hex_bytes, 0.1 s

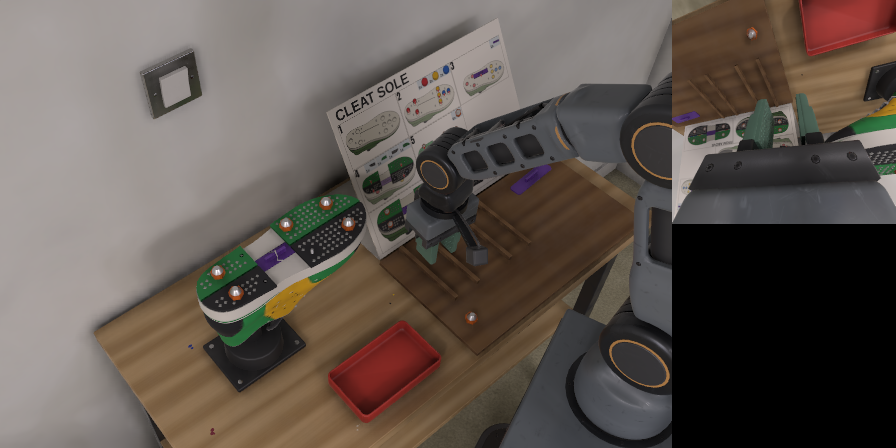R 148 919 723, 0 100 1, -83 0 -56, 30. Camera 1118, -1 77 64, 100 1 0

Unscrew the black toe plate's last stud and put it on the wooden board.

79E8A07437F5800A9DAEF
